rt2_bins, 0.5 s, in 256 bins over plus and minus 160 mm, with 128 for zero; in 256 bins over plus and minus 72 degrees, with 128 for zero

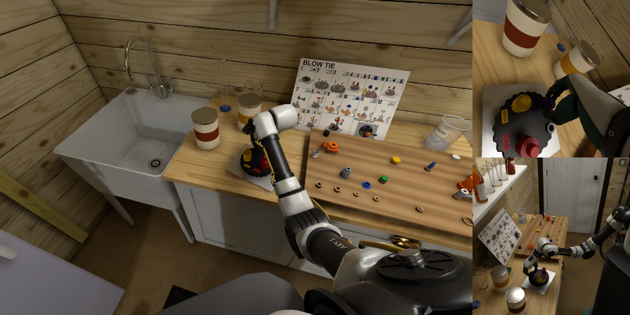R 573 -315 979, -1 0 -100, 100 -1 -1, 21, tips 15 26 124, 23 63 125, 6 63 125, -10 43 56, -22 42 51. Base. Head -21 48. Camera 66 -32 1548, 62 -24 -75, -36 -93 0

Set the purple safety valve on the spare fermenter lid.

0 128 128 123 128 128 128 238 128 128 128 128 128 128 128 128 128 128 128 128 128 128 128 128 128 128 128 128
